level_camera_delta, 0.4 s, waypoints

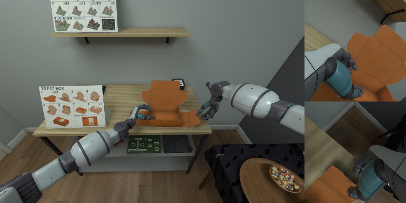R 364 646 607, -60 80 -9, 79 60 12, 44, tips 22 25 153, 30 90 154, 6 89 154. L -16 620 613, 89 30 35, 31 16 -94, 50, tips 21 -22 154, 30 -93 155, 6 -93 155. Base. Camera 707, 0 65 76, 100 0 0

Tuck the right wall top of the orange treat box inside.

R490525505500500497488t500506500i500494500m500492500 L498512500499501501509t491506499i500501500m498493501 B500500500
